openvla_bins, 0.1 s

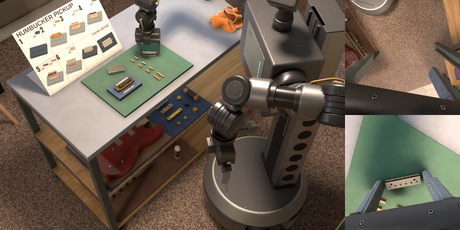R -109 -299 1885, 2 63 78, 100 3 -6, 77. L 140 139 1179, 3 63 78, 13 77 -63, 110. Camera 1301, -3 -63 -78

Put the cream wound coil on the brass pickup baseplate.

128 128 128 128 128 128 139 128 128 128 128 128 128 255
